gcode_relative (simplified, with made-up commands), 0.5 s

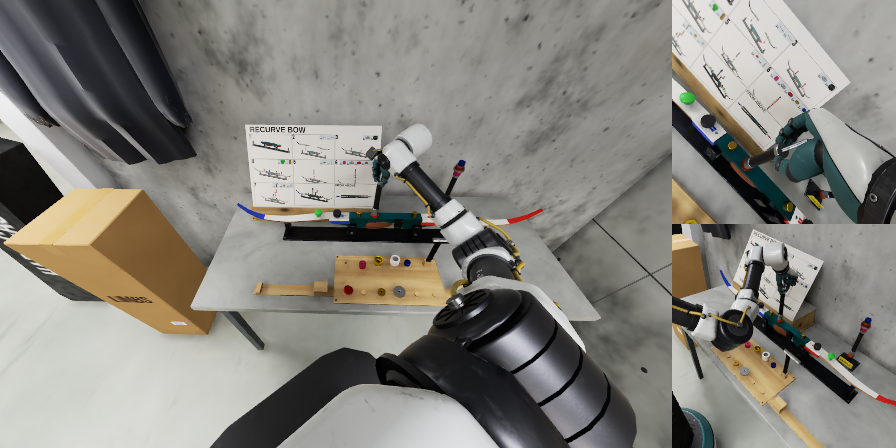R 495 -537 288, 2 -1 -100, 94 -34 2, 17, tips 14 32 124, 24 63 125, 7 65 125, -10 43 56, -22 42 51. Base. Head -34 47. Camera 57 -52 756, 56 -38 -73, -57 -82 0

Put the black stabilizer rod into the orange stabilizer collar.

G91 G1 X1.1 Y1.2 Z-0.1 A-0.1 B0.1 C-11.8 S22.0
M100 (thumb) -3.0 -22.5 6.1
M100 (index) 1.6 12.0 3.0
M100 (middle) 0.6 13.8 4.3
